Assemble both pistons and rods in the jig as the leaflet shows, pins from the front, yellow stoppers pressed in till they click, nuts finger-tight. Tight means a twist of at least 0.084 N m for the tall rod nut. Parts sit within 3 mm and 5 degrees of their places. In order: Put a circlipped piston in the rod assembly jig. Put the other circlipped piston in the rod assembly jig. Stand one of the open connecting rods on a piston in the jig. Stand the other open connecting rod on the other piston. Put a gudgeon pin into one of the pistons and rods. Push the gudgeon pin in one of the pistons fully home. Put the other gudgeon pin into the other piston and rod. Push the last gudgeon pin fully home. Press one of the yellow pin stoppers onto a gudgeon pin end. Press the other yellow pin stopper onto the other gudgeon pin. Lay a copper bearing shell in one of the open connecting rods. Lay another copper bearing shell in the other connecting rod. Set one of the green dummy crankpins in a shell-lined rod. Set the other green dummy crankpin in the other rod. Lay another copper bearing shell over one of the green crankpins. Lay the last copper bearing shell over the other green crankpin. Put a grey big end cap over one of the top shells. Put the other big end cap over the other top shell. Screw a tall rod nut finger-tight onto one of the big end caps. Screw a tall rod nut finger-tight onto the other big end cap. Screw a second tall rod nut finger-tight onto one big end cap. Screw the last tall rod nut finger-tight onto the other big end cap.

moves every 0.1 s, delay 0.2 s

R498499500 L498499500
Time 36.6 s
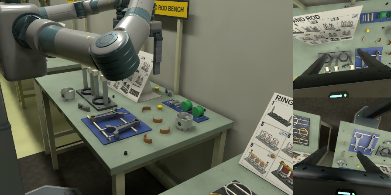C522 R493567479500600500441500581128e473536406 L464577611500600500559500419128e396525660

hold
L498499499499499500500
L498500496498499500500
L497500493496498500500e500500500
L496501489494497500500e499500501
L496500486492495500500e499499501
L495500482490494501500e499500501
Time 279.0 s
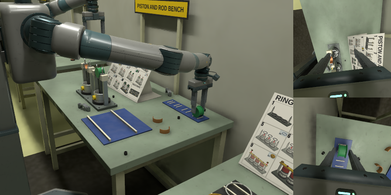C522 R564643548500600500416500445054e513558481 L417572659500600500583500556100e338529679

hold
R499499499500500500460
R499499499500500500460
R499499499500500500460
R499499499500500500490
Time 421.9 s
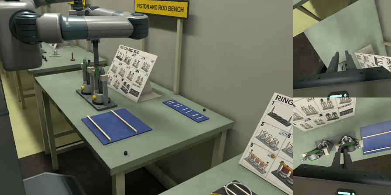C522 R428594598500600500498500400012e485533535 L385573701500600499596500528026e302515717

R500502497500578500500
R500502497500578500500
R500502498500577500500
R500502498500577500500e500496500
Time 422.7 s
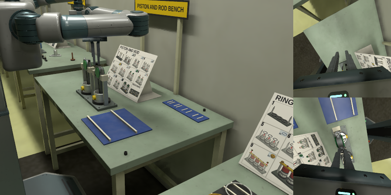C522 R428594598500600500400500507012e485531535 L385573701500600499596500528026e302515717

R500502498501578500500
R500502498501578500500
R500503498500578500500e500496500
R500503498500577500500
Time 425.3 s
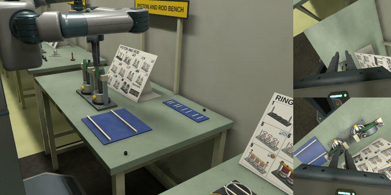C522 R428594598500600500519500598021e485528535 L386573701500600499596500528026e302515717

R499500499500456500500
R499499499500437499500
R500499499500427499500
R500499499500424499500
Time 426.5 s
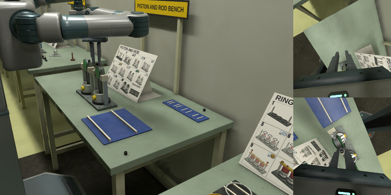C522 R428594598500600500401500489021e485532535 L386573701500600499596500528026e302515718

R499499498500421500500
R499499498500421500500
R499499498500421499500
R500499499500421499500
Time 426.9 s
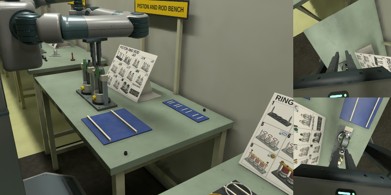C522 R428594598500600500441500419021e485533535 L386573701500600499596500528026e302515717

R500499499500421499500
R500499499500421499500
R500499498500421500500e500502499
R499499498500422500500
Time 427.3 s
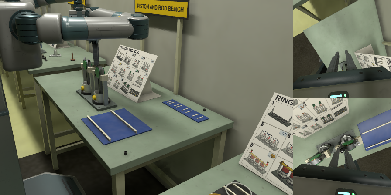C522 R428594598500600500520500402021e485535536 L386573701500600499596500528026e302515717

R500499498500422500500
R499499498500421500500
R500499499500421500500
R500499499500422500500
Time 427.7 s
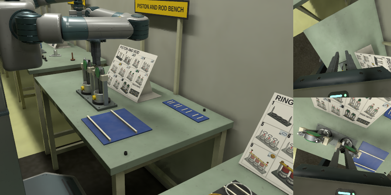C522 R428594598500600500580500440021e485535536 L386573701500600499596500528026e302515718

R500500499500438500500
R499500498500460500500
hold
R499499498
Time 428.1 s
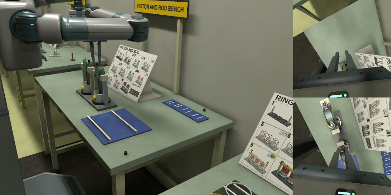C522 R428594598500600500598500522021e485537536 L386573701500600499596500528026e302515718

hold
hold
R500499499500500500479
hold
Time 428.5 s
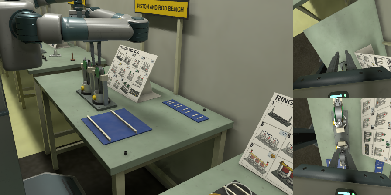C522 R428594598500600500595500533021e485537536 L386573701500600499596500528026e302515718

hold
hold
R499499498501501499500
R499499498501516499500
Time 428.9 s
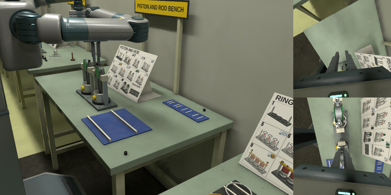C522 R428594598500600500595500533012e485537536 L386573701500600499596500528026e302515718

R500499498501538500500
R500499499500558500500
R500499499500569500500
R500499499500574500500
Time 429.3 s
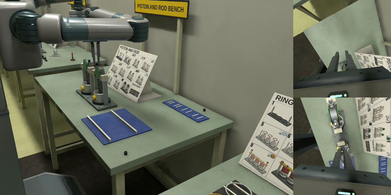C522 R428594598500600500599500513012e485537536 L386573701500600499596500528026e302515718

R500499499500575500500
R500499498500576500500e500493499
R500499498500576499500
R500499498500577499500
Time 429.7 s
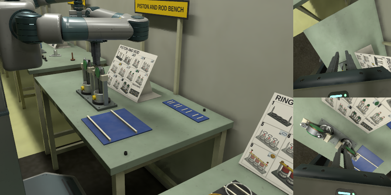C522 R428594598500600500580500440012e485536536 L386573701500600499596500528026e302515718

R499499498500577499500
R499499499500577500500
R500499499500576500500
R500499499500576500500
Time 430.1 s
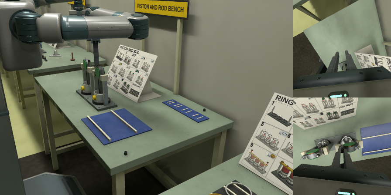C522 R428594598500600500512500401012e485534535 L386573701500600499596500528026e302515718

R500499498500576500500
R500499498500577499500
R499500498500577499500
R499500499500577500500
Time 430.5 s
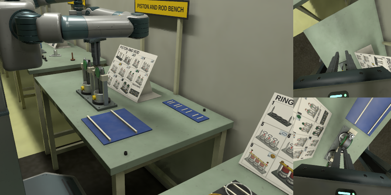C522 R428594598500600500437500422012e485533535 L386573701500600499596500528026e302515718

R499500499501576500500
R500500498501576500500
R500499498501576500500e500494498
R500499498500577500500
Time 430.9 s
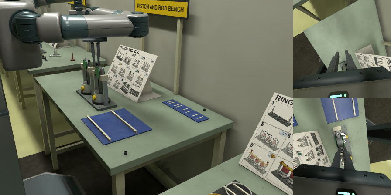C522 R428594598500600500400500502012e485532535 L386573701500600499596500528026e302515718

R500500498500577500500
R500500499500577500500
R500500499500576500500
R500500499500576500500
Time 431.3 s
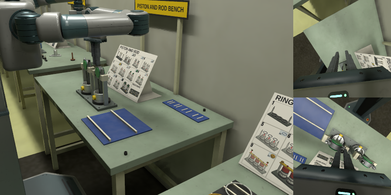C522 R428594598500600500425500566012e485530535 L386573701500600499596500528026e302515718

R500500498500576500500
R500500498500560500500
R500499498501539499500
hold
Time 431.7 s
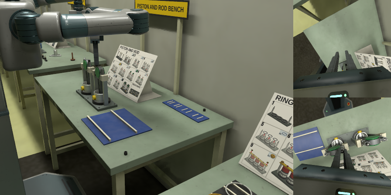C522 R428594598500600500495500600012e485529535 L386573701500600499596500528026e302515718

hold
R499500499500502500500
hold
hold
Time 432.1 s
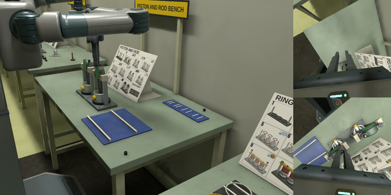C522 R428594598500600500519500598012e485528535 L386573701500600499596500528026e302515718

R500499498500500500514
R500499498500500500509
hold
hold
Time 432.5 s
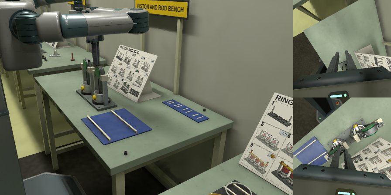C522 R428594598500600500519500598021e485528535 L386573701500600499596500528026e302515718

R499499499500499500500
R499499499500483500500
R499500499500461500500e501501499
R500500498500441500500
R500499498500429500500
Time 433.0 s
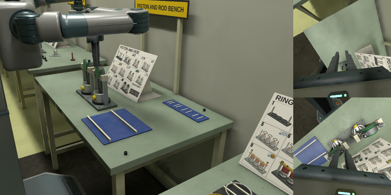C522 R428594598500600500512500599021e485528535 L386573701500600499596500528026e302515718

R500499498500424500500
R500499499500422500500
R499499499500421499500
R499500499500421499500
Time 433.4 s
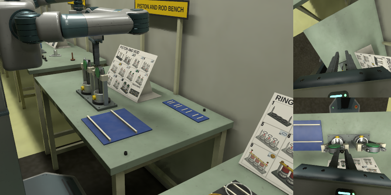C522 R428594598500600500443500582021e485530535 L386573701500600499596500528026e302514718

R499499498500421499500
R500499498500421500500
R500499498500421500500
R500499498500421500500
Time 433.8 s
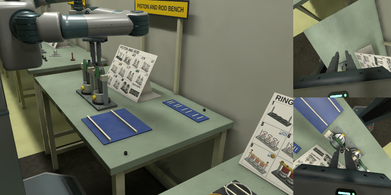C522 R428594598500600500403500524021e485531535 L386573701500600499596500528026e302514718

R499499498500421500500
R499499499500421499500e500503501
R499499499500421499500
R500499499500421499500
